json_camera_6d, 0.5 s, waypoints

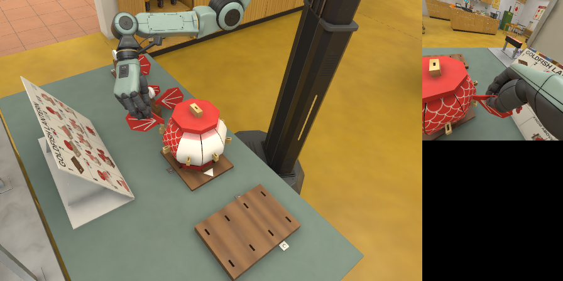R -204 -93 933, 27 72 64, -20 69 -69, 0, tips 20 48 148, 31 66 150, 8 67 149, -13 51 68. Base. Camera 1584, 6 -68 -73
{"arm": {"position": [-0.204, -0.093, 0.933], "rotation": [0.940, -0.061, -0.336, -0.203, 0.691, -0.694], "gripper": 0.000, "thumb": [0.020, 0.048, 0.148], "index": [0.031, 0.066, 0.150], "middle": [0.008, 0.067, 0.149], "ring": [-0.013, 0.051, 0.068]}, "base": [0.000, 0.000, 0.000]}

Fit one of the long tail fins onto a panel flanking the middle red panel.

{"arm": {"position": [-0.204, -0.090, 0.934], "rotation": [0.939, -0.057, -0.339, -0.209, 0.689, -0.694], "gripper": 0.000, "thumb": [0.021, 0.063, 0.144], "index": [0.029, 0.059, 0.147], "middle": [0.007, 0.060, 0.145], "ring": [-0.013, 0.052, 0.068]}, "base": [0.000, 0.000, 0.000]}
